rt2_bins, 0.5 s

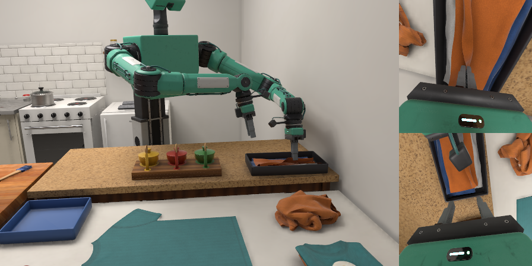R 622 73 146, 20 9 -97, 82 -56 12, 55. L 737 206 45, 18 -11 -98, -81 55 -21, 2. Base. Camera 1610 -885 503, -79 56 -25, 58 81 -3

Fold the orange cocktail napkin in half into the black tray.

0 128 128 128 128 128 128 128 135 123 146 142 147 129 255 128 128 128
